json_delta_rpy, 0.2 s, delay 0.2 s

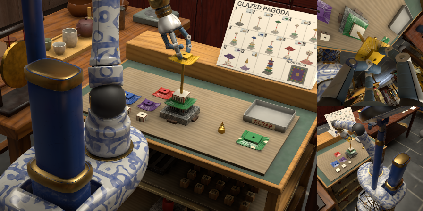R 508 -10 1073, -1 -48 -87, 2 -87 48, 38, tips 0 16 116, 30 13 149, -29 12 149. Base. Camera -944 -722 1777, 76 42 -50, 50 -87 4

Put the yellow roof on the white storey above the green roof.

{"arm": {"position": {"x": 0.3, "y": 0.0, "z": -6.6}, "rotation": {"roll": -0.1, "pitch": 0.1, "yaw": 0.5}, "grip": 0.16}}
